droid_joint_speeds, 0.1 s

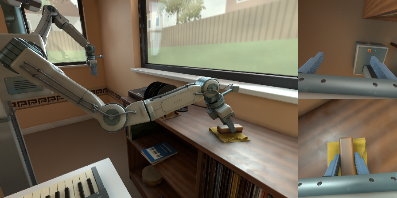R joints 45 37 57 23 -75 6, 744 -665 43, 48 -24 -84, -44 -90 0, 33. L joints -23 143 123 126 -43 29, 450 378 182, 0 0 -100, 0 -100 0, 110. Torso joints 692. Camera 165 -982 355, 49 82 -30, 85 -53 -3

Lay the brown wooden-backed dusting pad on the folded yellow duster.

[-0.03, -0.02, -0.02, -0.01, 0.05, 0.01, 0.74, 0.00, 0.00, 0.00, 0.00, 0.00, 0.00, 0.00, 0.000]
